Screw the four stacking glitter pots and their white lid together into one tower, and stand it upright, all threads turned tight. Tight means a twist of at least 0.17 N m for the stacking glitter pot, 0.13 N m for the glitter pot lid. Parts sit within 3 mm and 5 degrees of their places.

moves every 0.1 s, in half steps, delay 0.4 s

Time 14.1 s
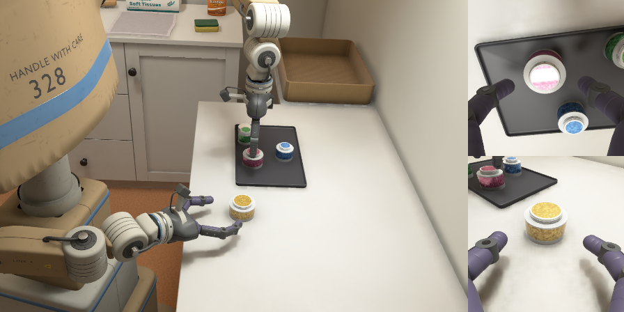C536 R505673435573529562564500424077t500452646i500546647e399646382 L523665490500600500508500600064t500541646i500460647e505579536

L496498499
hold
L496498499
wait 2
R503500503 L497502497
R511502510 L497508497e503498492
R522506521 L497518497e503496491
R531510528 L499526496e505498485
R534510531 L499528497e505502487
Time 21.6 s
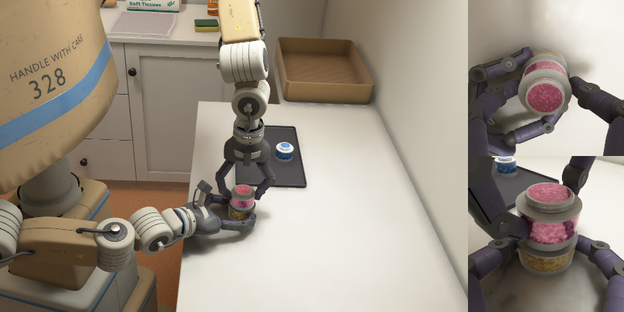C536 R515677443573530561564500423050t500467645i500534646e410645388 L517667445500600500599500488043t500529645i500469646e504564487

L496500499500618500500e502506501
L496500499500620500500e502506501
L496500499500618500500e498502495
L494500500500618500500e499504497
L494500500502620501500e501506498
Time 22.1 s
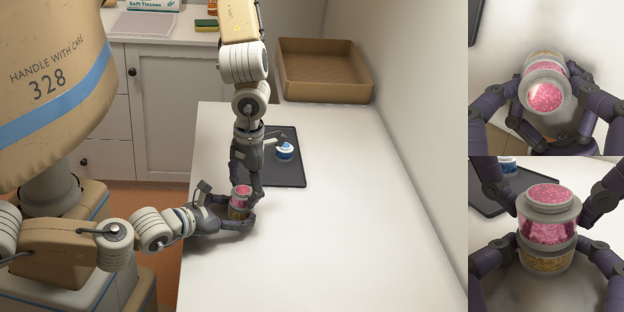C536 R515677443573530561564500423050t500467645i500534646e410645388 L517668444501600500537500407043t500529645i500469646e504564486

L496500501502614501500t500475491i500538485
L496500501500594500500t500491498i500514497
L496500501500570500500t500501500i500499500
L497500501500538500500t500503500i500497500
L497500501500510500500t500505500i500496500
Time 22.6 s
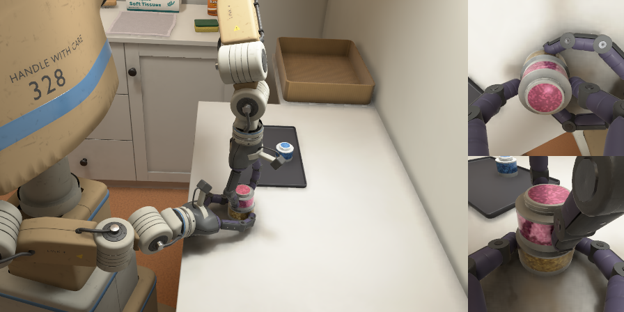C536 R515677444573530561564500423050t500467645i500534646e410645388 L516668444500600500435500424043t500529645i500469646e504565486

L497498503500478500500t500508500i500494500
L497496501500450500500t500507501
L499496502500420500500t500504501i500498501
L499498502500396500500
L499498502500384500500
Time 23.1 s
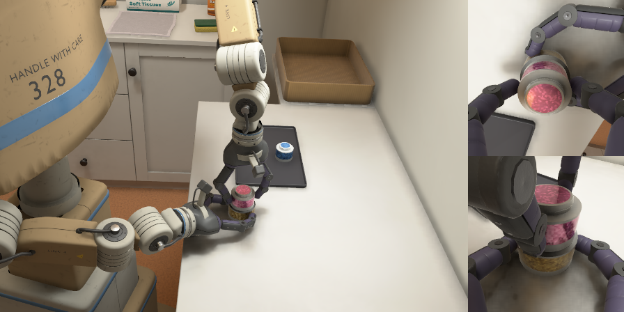C536 R515677443573529561564500423050t500467645i500534646e410645388 L516668444500600500406500467050t500533645i500466646e503563485

L499496502501382498500
L497496501500382500500
L497498501500380500500
L497498501500380500500
L497498501501382498500
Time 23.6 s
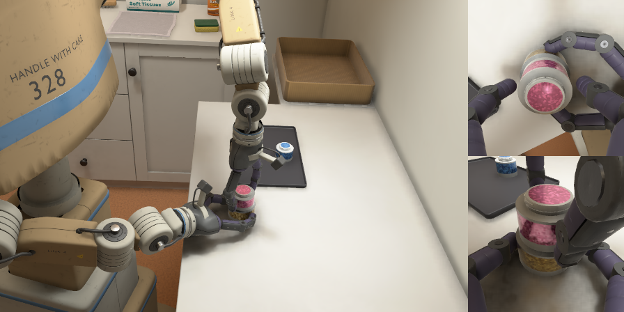C536 R515677443573530561564500423050t500467645i500534646e410645388 L516668444500600500454500411060t500539646i500462647e505567488

L497498501501384498500e500512500
L497498501500382500500e498500499
L498496499500384500500
L497498501500380500500e498500499
L496498501500384500500e499496497
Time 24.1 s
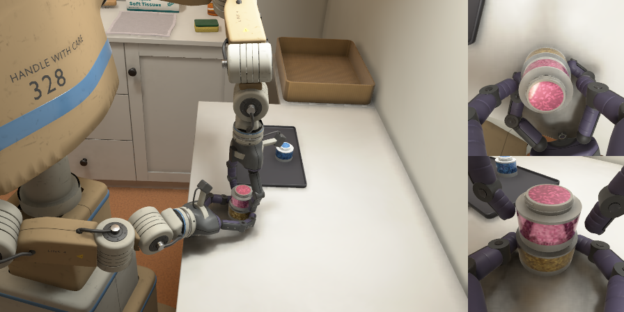C536 R515677444573530561564500423050t500467645i500534646e410645388 L516668444500600500557500418060t500539646i500462647e506574491

L496496501500384500500t500495500i500505500e501502498
L496496499500384500500e499502497
L498496499500384500500t500495500i500505500e499502496
L498498499500408500500t500495500i500506500e498494495
L497500501500432500500t500495500i500506500
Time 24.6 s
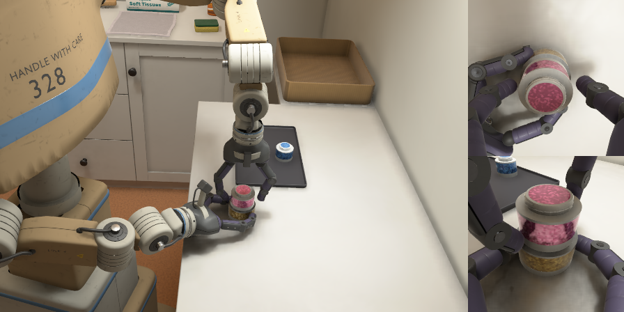C536 R515677444573530561564500423050t500467645i500534646e410644388 L516668444500600500600500502060t500539646i500462647e506575491

L498496499500464500500t500499500i500502500
L497498501500490500500t500487497i500519495
L497498501500522500500t500475491i500536485
L497498501500550500500t500465485i500548475
L497496501500580500500t500467486
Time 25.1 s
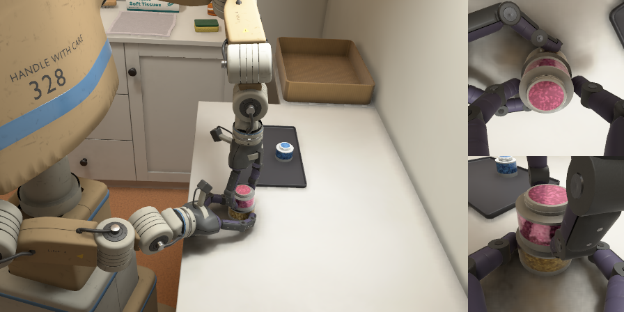C536 R515677444573529561564500423050t500467645i500534646e410645388 L516668444500600500552500585048t500533646i500468647e506574491

L496496501500602500500t500466486i500548475
L498496499500614500500
L498496499500614500500
L497496501500614500500
L497496501500614500500
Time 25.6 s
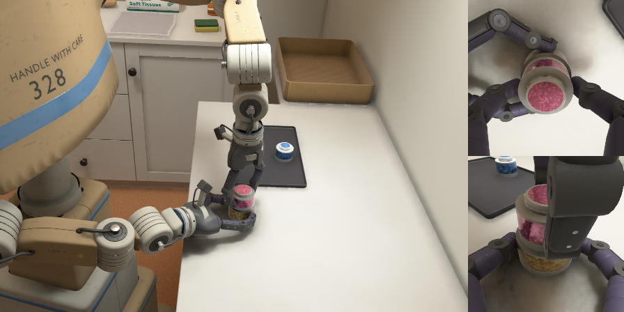C536 R515677444573529561564500423050t500467645i500534646e410645388 L516668444500600500574500568043t500530645i500470646e506573490

L497496501500614500500
L497496501500614500500
L497496501500614500500e498490495
L497496501500614500500e500506500
L497498501500614500500
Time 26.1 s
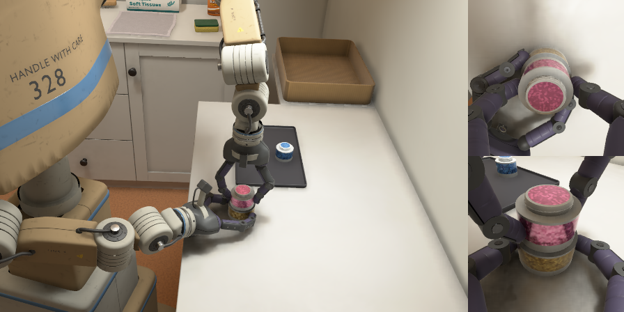C536 R515677444573529561564500423050t500467645i500534646e410645388 L516668444500600500595500470043t500530645i500470646e505568488

L498496499498614499500e501498503
L498496499498618499500e501502503
L497498501500614500500e499504497
L497496501500616500500e499500497
L497496501500614500500e499502497
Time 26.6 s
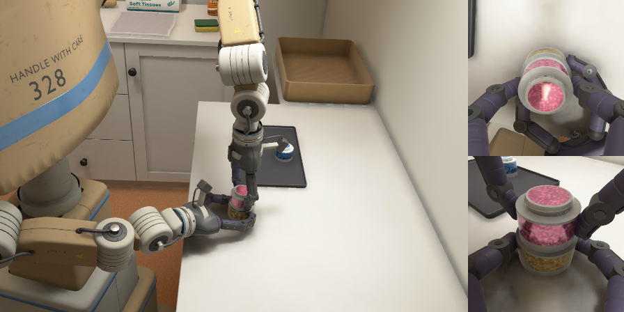C536 R515677444573530561564500423050t500467645i500534646e410645388 L516669444500600501521501402043t500530645i500470646e504565486

L497496501500600500500
L497496501500584500500
L498496499500560500500
L498496499500538500500
L497496501500518500500
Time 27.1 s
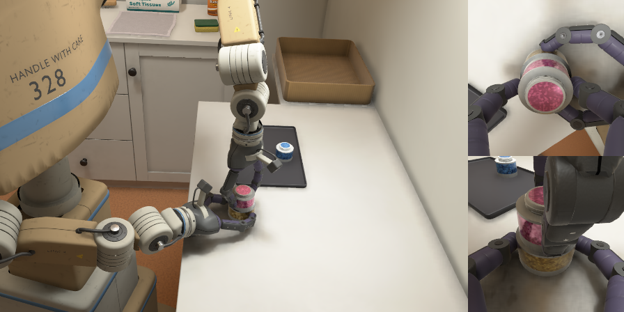C536 R515677443573529561564500423050t500467645i500534646e410645388 L516668444500600500433500426043t500530645i500470646e504565487

L497496501
hold
hold
Lt500483495i500527491
L498494499t500501500i500501500
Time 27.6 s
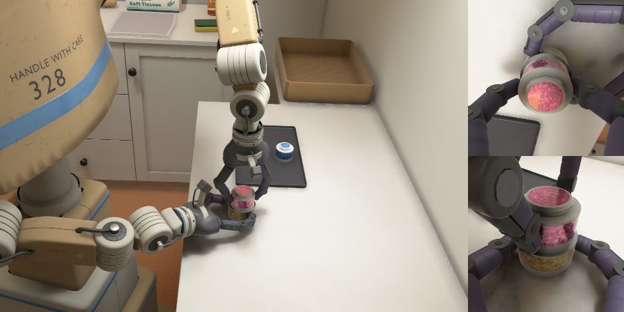C536 R515677443574529561564500423050t500467645i500533646e410645388 L516669444500600500403500475043t500530645i500470646e503563485

L498484499t500502500i500498500
L499468502t500504500i500496500
L505446517t500508500i500491500
L513432534500498500500t500509500
L528448559500478500500t500506500
L540474580500454500500t500498501i500501500
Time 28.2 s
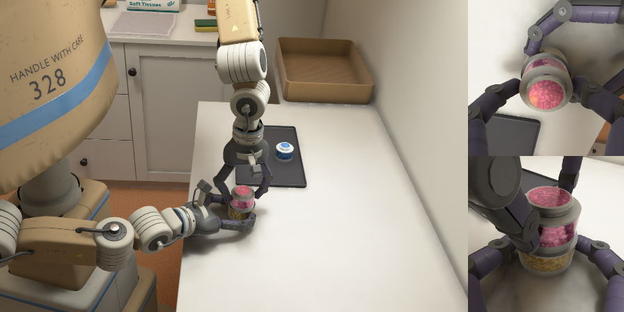C536 R515677443573530561564500423050t500467645i500533646e410645388 L516667444500600500403500475049t500533646i500468647e503562485

L546496592500426500500
L545506594500406500500t500497500e520534583
L545510594502394501500e515540584
L545514594502392501500
L546516592500392500500
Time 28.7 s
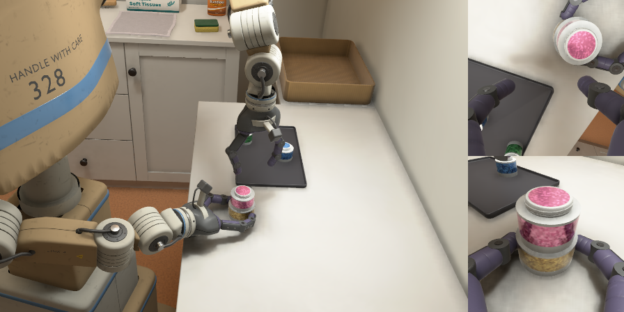C536 R515677443573530561564500423050t500467645i500533646e410645388 L523656458500600500411500454062t500539646i500461647e505553498

L544516592501392498500
L540518584501392498500
L536520574503396499500
L524518547502418501500
L510514525500440500500
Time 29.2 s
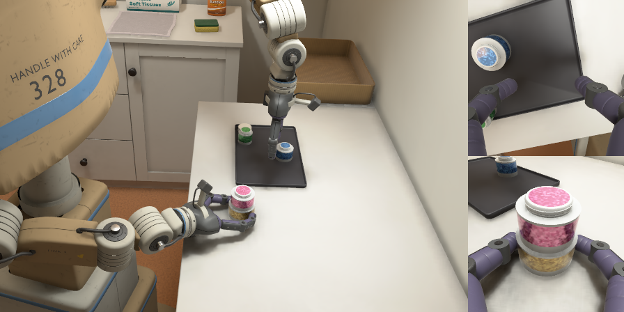C536 R515677444573530561564500423050t500467645i500533646e410645388 L535659481500600500478499403058t500538646i500462647e508561519

L501508509501466498500
hold
hold
hold
hold
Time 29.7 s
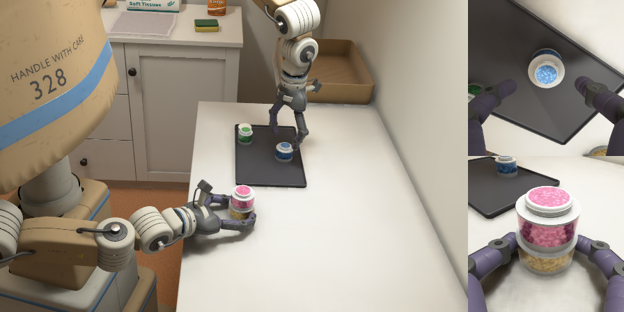C536 R515677444573530561564500423050t500467645i500533646e410645388 L544665497500600500560500420058t500538646i500462647e507569528

hold
L497496497
hold
L497496497
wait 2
L498502499
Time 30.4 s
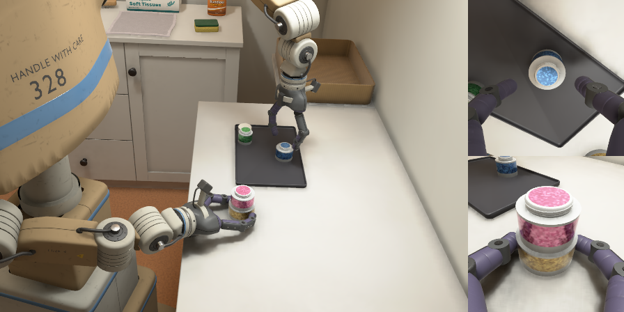C536 R515677444573530561564500423050t500467645i500533646e410645388 L543665497500600500561500421058t500538646i500462647e507570528

L498508499
L498518499
L500526500
L497530501
L498526499t500495500i500505500
L496516499
